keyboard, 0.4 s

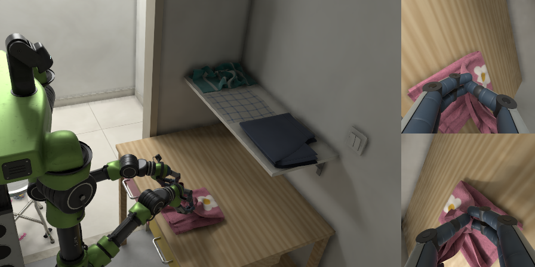R 87 1233 1232, 59 74 31, -27 55 -79, 0, tips 0 -5 141, 12 7 145, -12 8 144. L 20 1234 1362, 60 74 31, 79 -60 -11, 0, tips 0 2 142, 12 -2 144, -12 -6 145. Base. Camera 2104, 6 58 81, 99 -10 0

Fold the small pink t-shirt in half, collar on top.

R> a1 f10 w2 q1 l3 L> d1 f9 s1 i2 e1 l2
